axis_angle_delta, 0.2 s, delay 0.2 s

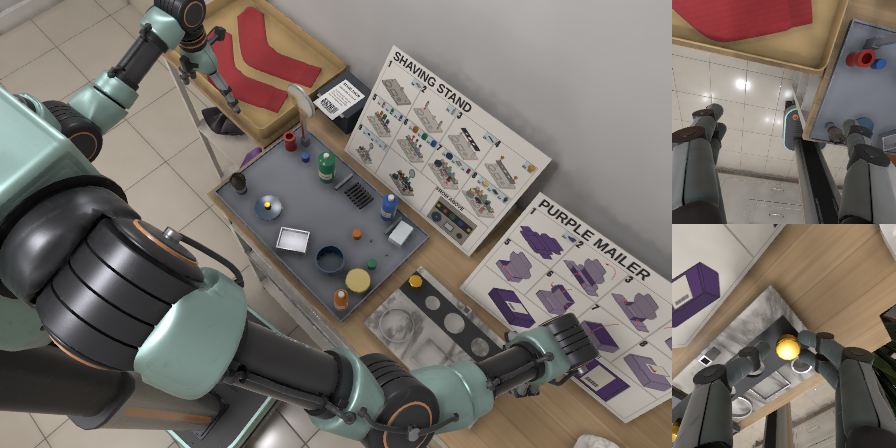R 392 -637 103, -2 -2 -100, -72 -69 2, 31, tips 0 -24 145, 12 23 147, -12 24 147. L 491 230 189, 0 0 -100, 0 -100 0, 126, tips 0 75 145, 12 -74 147, -12 -74 147. Base. Camera 94 -440 1032, 33 25 -91, 61 -79 0

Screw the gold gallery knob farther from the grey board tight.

right position: -0.3 0.0 0.1; rotation: 0.02 0.00 1.00 54.1; gripper: 3.1; thumb: 0.0 0.1 0.0; index: 0.0 0.0 0.0; middle: 0.0 0.0 0.0
left position: 0.0 0.0 0.0; rotation: -0.88 -0.47 -0.05 0.1
base: 0.0 0.0 0.0
